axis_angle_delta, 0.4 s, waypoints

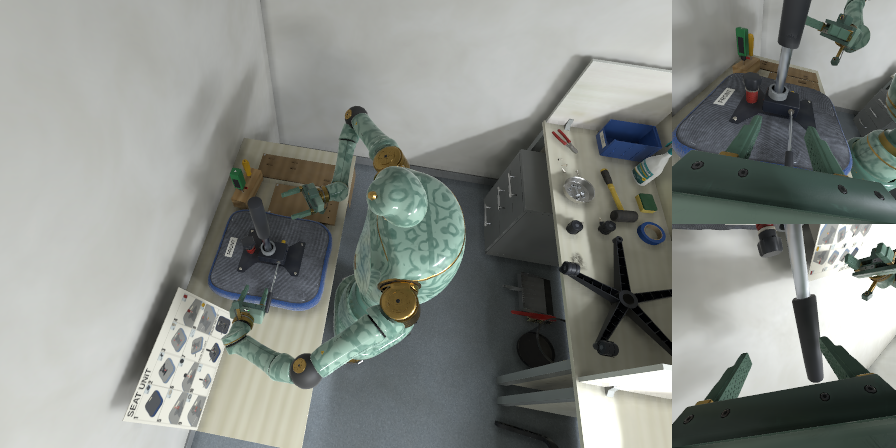R 404 -194 299, 90 43 9, -44 90 0, 95. L 507 115 207, -14 -92 -38, -99 15 0, 60. Base. Camera 263 524 1517, -3 -47 -88, -100 -2 4

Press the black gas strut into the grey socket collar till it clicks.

done
